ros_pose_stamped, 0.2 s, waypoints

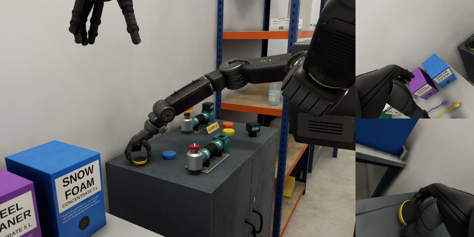R 652 -18 922, 0 0 -100, 84 55 0, 50, tips 13 7 105, 20 68 106, 5 69 105, -8 34 55, -18 33 50. L 376 423 1362, 0 0 -100, -100 0 0, 81, tips 13 10 103, 18 -89 104, 3 -90 105, -11 -90 102, -24 -88 86. Base. Camera 34 833 1369, 45 -85 -27, -88 -47 -1
right_pose: {position: {x: 0.6522, y: -0.0177, z: 0.9218}, orientation: {x: 0.475, y: 0.880, z: 0.001, w: 0.001}}
right_gripper: {position: 0.0495}
right_thumb: {thumb_x: 0.0127, thumb_y: 0.0066, thumb_z: 0.1045}
right_index: {index_x: 0.0201, index_y: 0.0680, index_z: 0.1057}
right_middle: {middle_x: 0.0055, middle_y: 0.0694, middle_z: 0.1053}
right_ring: {ring_x: -0.0085, ring_y: 0.0339, ring_z: 0.0553}
right_little: {little_x: -0.0183, little_y: 0.0325, little_z: 0.0500}
left_pose: {position: {x: 0.3758, y: 0.4229, z: 1.3617}, orientation: {x: 0.707, y: -0.707, z: 0.000, w: 0.001}}
left_gripper: {position: 0.0806}
left_thumb: {thumb_x: 0.0127, thumb_y: 0.0104, thumb_z: 0.1033}
left_index: {index_x: 0.0177, index_y: -0.0891, index_z: 0.1042}
left_middle: {middle_x: 0.0034, middle_y: -0.0896, middle_z: 0.1052}
left_ring: {ring_x: -0.0105, ring_y: -0.0901, ring_z: 0.1021}
left_little: {little_x: -0.0236, little_y: -0.0879, little_z: 0.0857}
base: {forward: 0.0000, left: 0.0000, turn_left: 0.000}

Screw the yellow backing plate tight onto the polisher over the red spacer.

right_pose: {position: {x: 0.6515, y: -0.0174, z: 0.9239}, orientation: {x: 0.475, y: 0.880, z: 0.001, w: 0.001}}
right_gripper: {position: 0.0321}
right_thumb: {thumb_x: 0.0137, thumb_y: 0.0196, thumb_z: 0.1035}
right_index: {index_x: 0.0191, index_y: 0.0660, index_z: 0.1047}
right_middle: {middle_x: 0.0055, middle_y: 0.0634, middle_z: 0.1043}
right_ring: {ring_x: -0.0085, ring_y: 0.0339, ring_z: 0.0533}
right_little: {little_x: -0.0173, little_y: 0.0335, little_z: 0.0481}
left_pose: {position: {x: 0.3757, y: 0.4227, z: 1.3618}, orientation: {x: 0.707, y: -0.707, z: 0.000, w: 0.001}}
base: {forward: 0.0000, left: -0.0002, turn_left: 0.000}
